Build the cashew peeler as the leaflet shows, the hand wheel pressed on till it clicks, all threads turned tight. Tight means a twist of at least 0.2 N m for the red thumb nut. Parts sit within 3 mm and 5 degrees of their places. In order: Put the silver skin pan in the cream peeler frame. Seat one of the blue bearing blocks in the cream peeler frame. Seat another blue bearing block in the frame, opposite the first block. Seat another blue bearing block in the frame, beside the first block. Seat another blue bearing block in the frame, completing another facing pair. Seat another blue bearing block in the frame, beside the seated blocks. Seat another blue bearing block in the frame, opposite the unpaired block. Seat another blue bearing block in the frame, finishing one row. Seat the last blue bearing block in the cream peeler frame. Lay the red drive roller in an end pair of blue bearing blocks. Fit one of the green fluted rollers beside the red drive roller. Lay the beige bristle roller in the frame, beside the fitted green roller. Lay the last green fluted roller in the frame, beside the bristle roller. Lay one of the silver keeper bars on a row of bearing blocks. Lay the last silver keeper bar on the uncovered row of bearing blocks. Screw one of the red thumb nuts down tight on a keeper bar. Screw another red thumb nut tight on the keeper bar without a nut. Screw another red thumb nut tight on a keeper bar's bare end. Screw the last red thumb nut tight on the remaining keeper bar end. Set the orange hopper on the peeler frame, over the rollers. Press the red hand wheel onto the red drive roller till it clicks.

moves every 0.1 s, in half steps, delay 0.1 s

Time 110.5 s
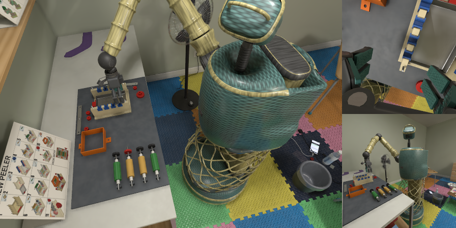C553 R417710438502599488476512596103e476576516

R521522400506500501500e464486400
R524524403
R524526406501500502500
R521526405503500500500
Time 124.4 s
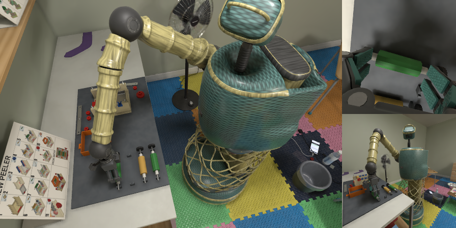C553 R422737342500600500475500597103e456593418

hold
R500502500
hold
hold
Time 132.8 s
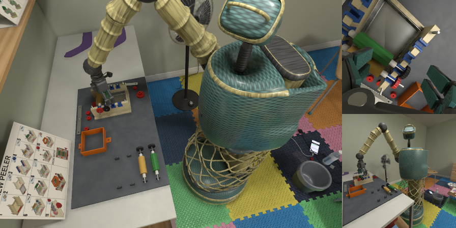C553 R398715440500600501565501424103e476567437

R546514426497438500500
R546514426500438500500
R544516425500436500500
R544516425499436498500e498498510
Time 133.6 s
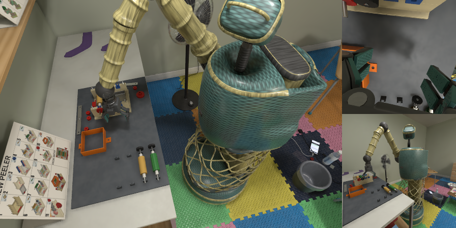C553 R418722407499600500599501512103e480565437

R546516426499436498500e491508495
R546514426499438498500e489510493
R544514428498438501500e490510488
R543516426498438501500
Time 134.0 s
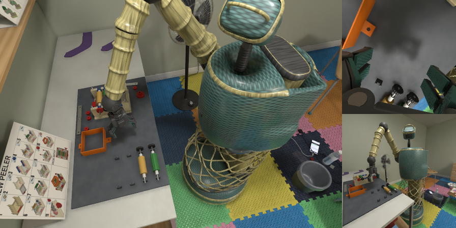C553 R429726389499600500578500562103e478567433

R544516425499436498500
R544516428499436498500
R544514428499438498500
R546514426499438498500e482520478
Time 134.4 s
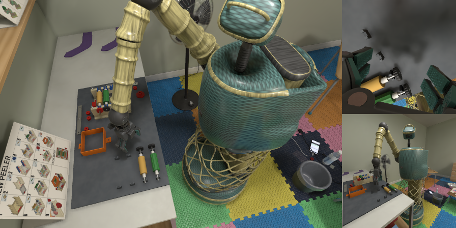C553 R438729375500600500545500589103e476569429

R546516426498438501500e482522478
R543516429498438501500e483524476
R541514433499442498500
R534512441499450498500
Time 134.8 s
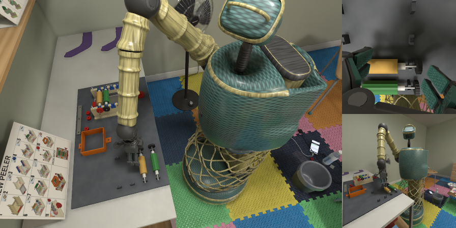C553 R448732359500600500498500600103e473574422

R527510454500466500500
R519506469498480501500
R511502485
R503500497499498498500
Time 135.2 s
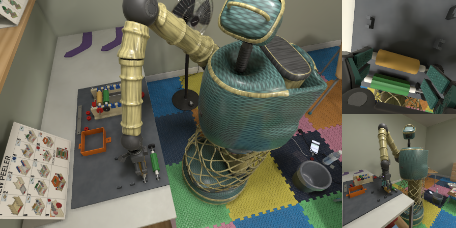C553 R453734350500600500475500597103e471578417

hold
hold
hold
R500512500
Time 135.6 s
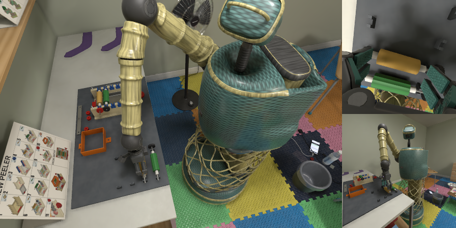C553 R453734350500600500475500597103e471578418

R497522500
R499526498
R500520500
R500510500
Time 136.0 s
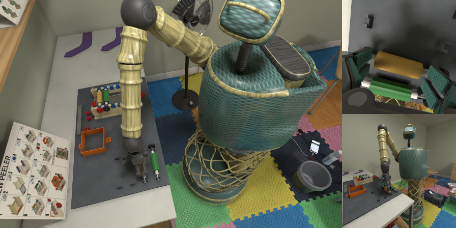C553 R453739350501600500475500597103e470581414

R500504500
hold
hold
R502498499500500500478
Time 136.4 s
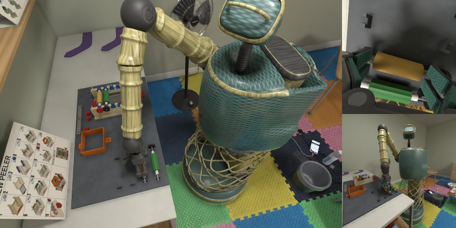C553 R453740350500600500475500597103e470581414

hold
R500500500
hold
R500496500
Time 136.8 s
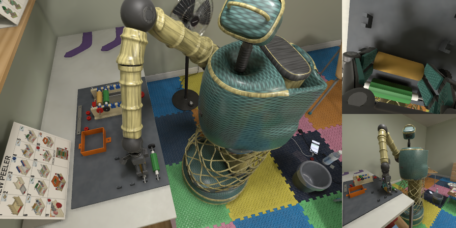C553 R453740350500600500475500597092e470581414

R500476500
R498454504500502500500e511474532
R489444525500514500500e514466548
R478448549500530500500e516464554
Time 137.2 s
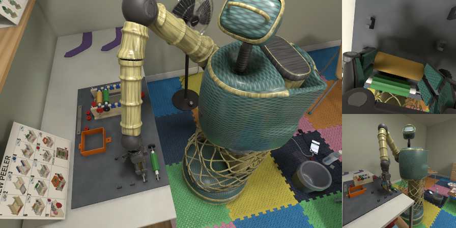C553 R453733350500600500477500597092e471578417

R466462566500546500500e519464549
R463474574502558499500e522468539
R461480579502564499500e524472532
R461480579501564502500e526472528
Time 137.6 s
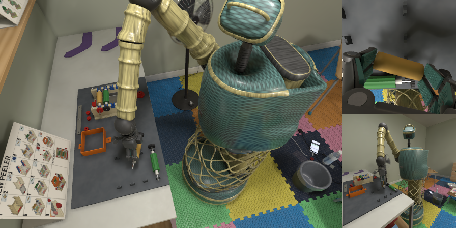C553 R445726365501600499515501599092e475571428

R461480579501564502500
R461480579503564500500
R463482577502564499500
R463480577502564499500
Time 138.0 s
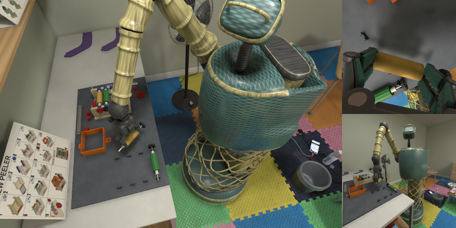C553 R436722383500600499560500580092e480565435

R461480579503564500500e519484520
R461480579501564502500e518486519
R461482579500564500500
R461480579502564499500
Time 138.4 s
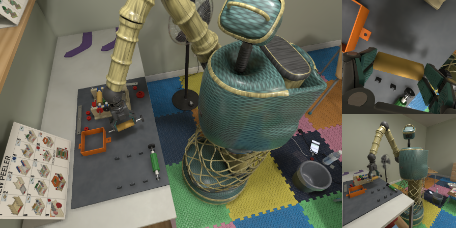C553 R426717403500600499594500535092e484561442

R460480577503564500500
R461480576503562500500
R463480577503564500500e508496504
R461482579503564500500e505498503
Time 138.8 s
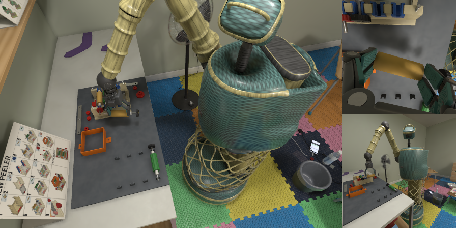C553 R418713420500600500599500486092e487559443

R461482579500564500500e502500496
R461480576500564500500e499500493
R460480577503564500500e497504490
R461482579503564500500e493508488
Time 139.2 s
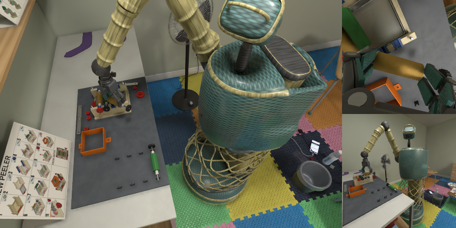C553 R410709435500600499584499445092e487559443

R461488579503562500500e485510489
R461494576503562500500e476516486
R466516566502560499500e465526485
R473534553500554500500
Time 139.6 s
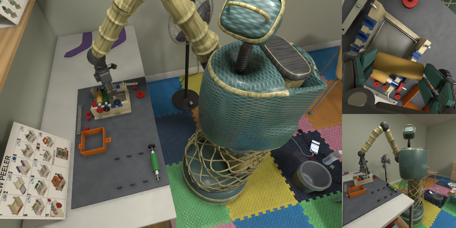C553 R400708454501600500543500410092e481563441

R485542533501536502500
R495536512501520502500
R500520500
R502506499
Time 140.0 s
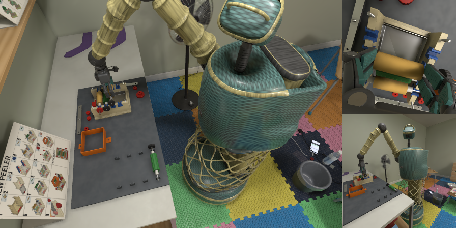C553 R398716458500600500525500403092e475568439

R502500499500500500500
hold
hold
R500502500
R500506500502500499500
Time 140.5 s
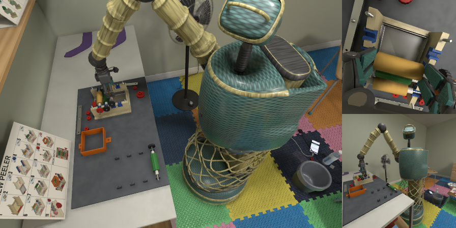C553 R398716458500600500525500403092e474568439

R499510498
R499508498
R500508500
R501508502
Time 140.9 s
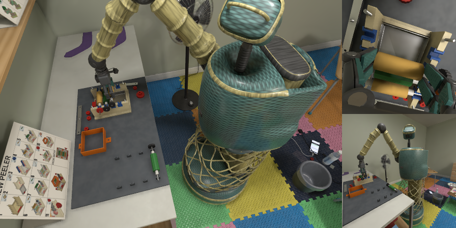C553 R398718458501600501525501403092e473569438

R500510500
R502510499
R502510499
R500510500
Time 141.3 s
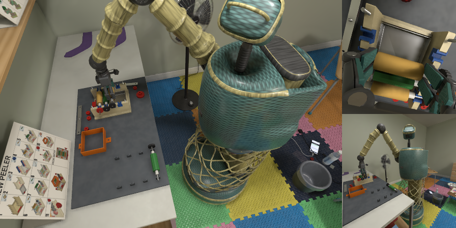C553 R398721458501600501525501403092e471570439

R500510500
R502508499
R502508499
R500510500
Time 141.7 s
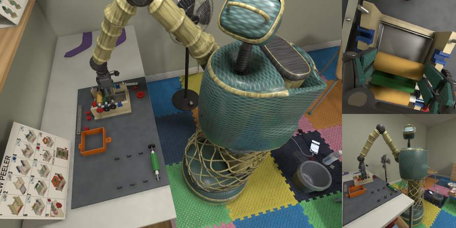C553 R398723458501600501525500403092e470571439

R500508500
R500506500
R502504499
hold
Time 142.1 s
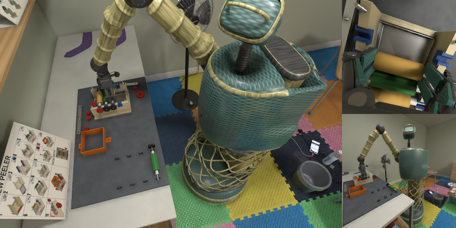C553 R398725458500600501525501403092e469572438

hold
R500500500500500500500
hold
hold
hold
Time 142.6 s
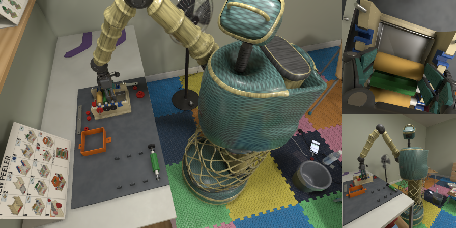C553 R398725458500600501525501403092e469572438

R500498500
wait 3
R502500499500500500511
hold
hold
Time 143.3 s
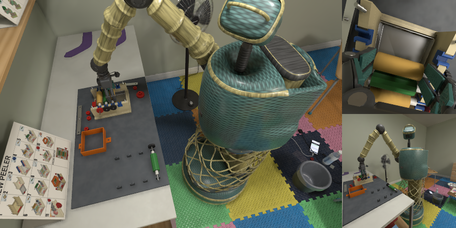C553 R398725458500600501525501403101e469572438

hold
R500496500
R500480500
R502460496498498501500
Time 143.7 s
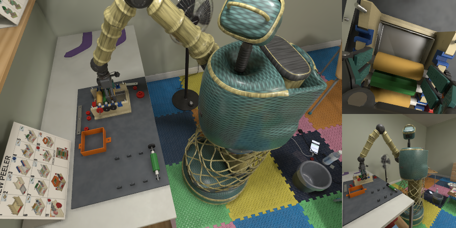C553 R398724458500600501525501403103e469572438

R513448481498488501500
R528448462499472498500
R538470443500456500500
R545496432500442500500e533476509
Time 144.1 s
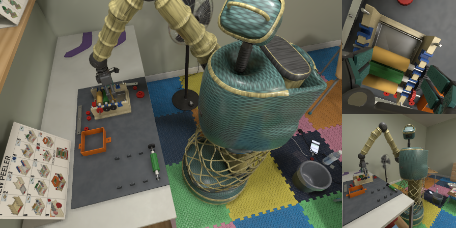C553 R402714452500600501539501408103e477566437

R548510427500436500500e523482515
R548514427499436498500
R550514425499436498500
R550514425499436498500
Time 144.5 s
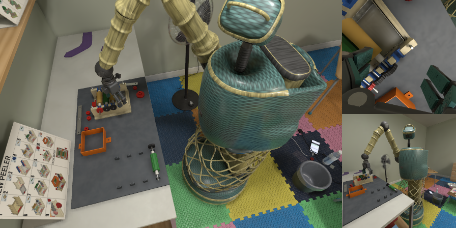C553 R414717434500600501581501442103e484561439

R551516427499436498500
R550516428498436501500
R548516427497438500500e501498507
R548516427499438498500e497502505
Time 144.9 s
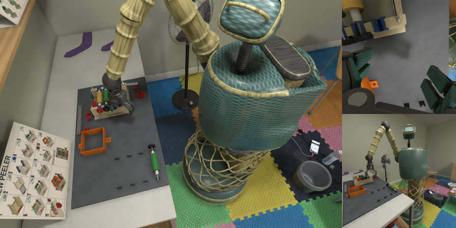C553 R424720420499600501598501482103e486561438

R547516428499436498500
R548514427499436498500
R551514427497436500500
R550516428497436500500
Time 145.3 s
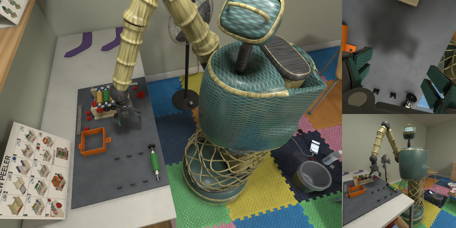C553 R435723404500600501595500531103e486561436

R547516428499438498500
R548516427500438500500e489512480
R548516427500436500500e488512482
R548516427499436498500e487514477
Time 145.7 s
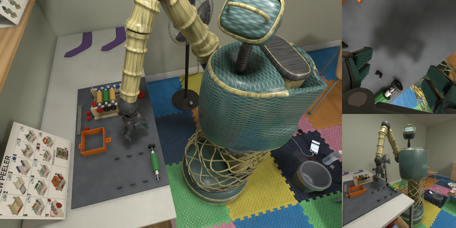C553 R446727388499600501569500572103e485563431

R548516427499438498500e487516475
R548514427497438500500e488516473
R550516428497436500500e487518472
R548516429499436498500e486522470
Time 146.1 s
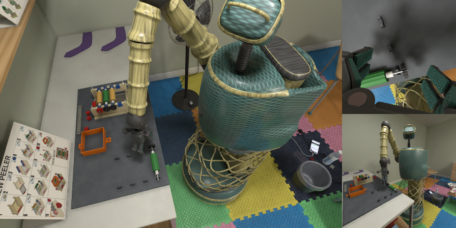C553 R457731372499600500527500596103e483567424

R545514432499440498500e486522470
R542514437500446500500e486522473
R533510449500460500500e488518476
R524508463499474498500
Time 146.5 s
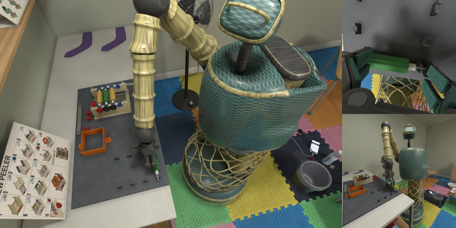C553 R467734356500600501481499598103e481572416

R515504480497488500500
hold
hold
R498500501
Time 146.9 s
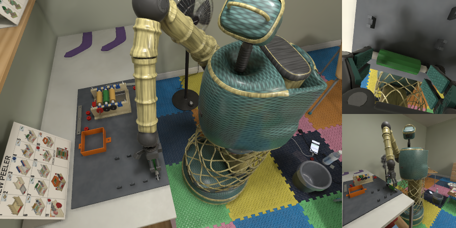C553 R469735354500600500475500597103e481573414

hold
hold
R502510499
R502520499500498500500
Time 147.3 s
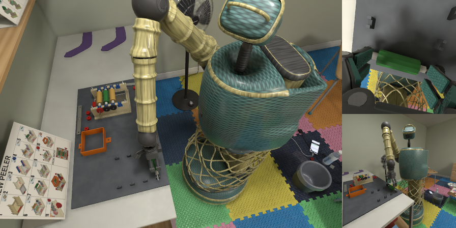C553 R469735354500600500475500597103e480573414

R499524498e487516487
R497520500e484516493
R498512501e490510498
hold
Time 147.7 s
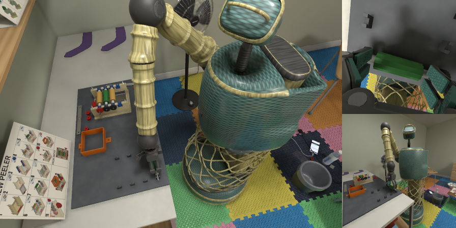C553 R469740354500600500474500597103e478576412

hold
hold
R500500500500500500478
hold
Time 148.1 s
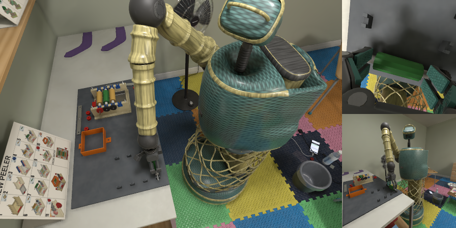C553 R469740354500600500474500597101e478576412

hold
hold
R500496500
R500476500
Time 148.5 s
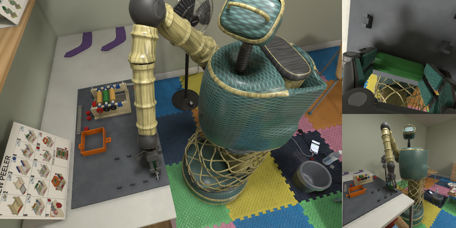C553 R469740354500600500474500597092e478576412

R498452504500504500500
R489444525500516500500
R475450549502530499500
R464462563502546499500
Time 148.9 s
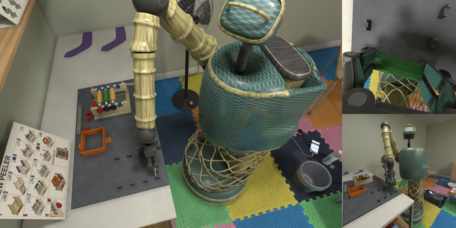C553 R467730357500600500483500599092e480571418

R459474573502558499500e517472549
R458480578500562500500e517474543
R455480578501564502500e520474538
R457480577503564500500e521476532
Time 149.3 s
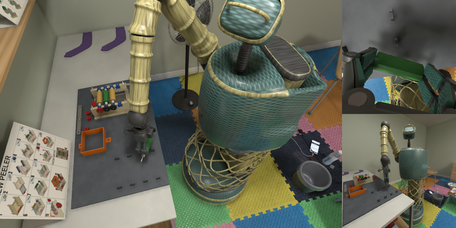C553 R457724374500600499527501596092e483565430

R457480577503564500500
R457480577501564502500
R457480577501564502500
R457480577502564499500
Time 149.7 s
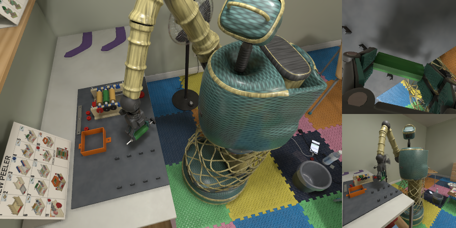C553 R448720391500600499570501572092e488560437

R457482577502566499500e515488524
R457482577503564500500e515490519
R457480577501564502500
R457480577501564502500
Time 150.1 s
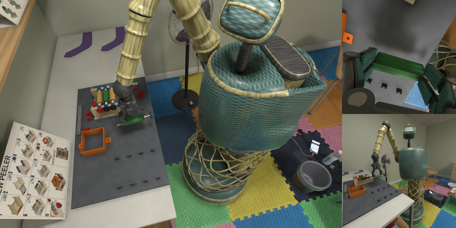C553 R437716410500600499597500523092e492556445

R455480578503564500500
R455482578503564500500
R456482575503564500500e504498502
R457480577503564500500e501500502
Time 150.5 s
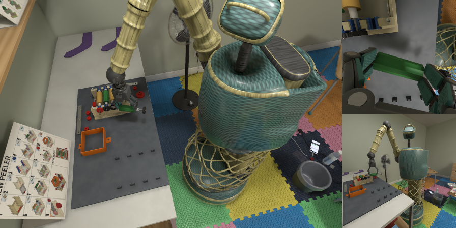C553 R428712425500600500598500480092e493555446

R455480578500564500500e501500494
R457480577500564500500e497502490
R456482575503564500500e491506486
R457486577503564500500e484510484
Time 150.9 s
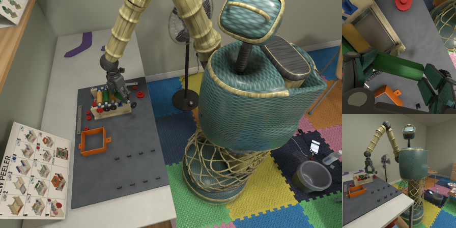C553 R418708442500600499576499435092e493555447

R457496577503562500500e475516485
R464516566503558500500
R469534551503552500500
R483542530503538500500
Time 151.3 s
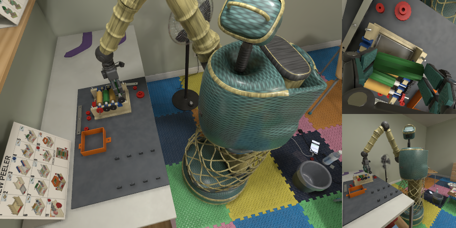C553 R409710459501600500534500406092e484561443

R493538511501522502500
R501522502
hold
R502498499500500500500
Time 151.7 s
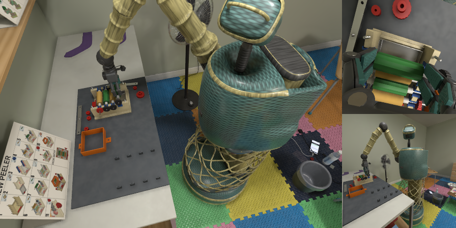C553 R408716461500600501525501403092e480564442

hold
hold
R499500498
R499504498
R499506498
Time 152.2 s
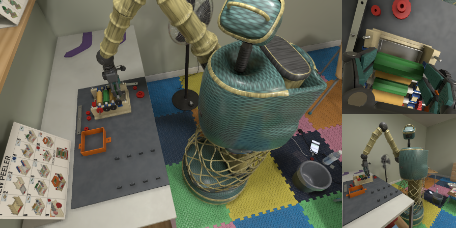C553 R408716461500600501525501403092e479564441

R500506500
R500506500
R502508499
R502510499
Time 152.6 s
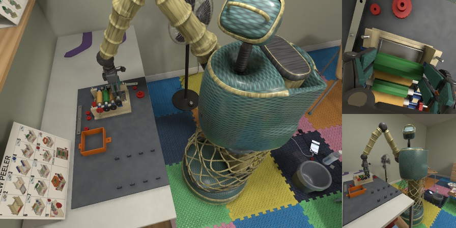C553 R408718461500600501525501403092e478564442

R500510500
R500508500
R500508500
R502508499
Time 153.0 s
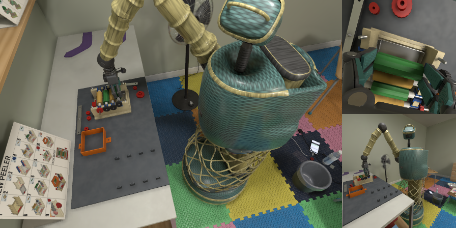C553 R408720461500600501525501403092e476566442

R502510499
R500510500
R500510500
R500510500
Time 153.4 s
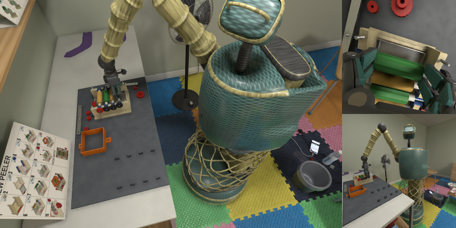C553 R408723461500600501525501403092e475567442

R501508502
R500506500
R502506499
Re498500510
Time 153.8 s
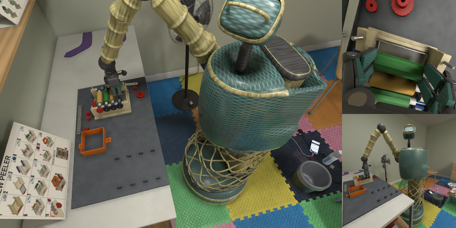C553 R408725461500600501525501403092e473568443

R502502499
R500498500e500500497
R500498500e499502496
R500500500500500500500e498500501
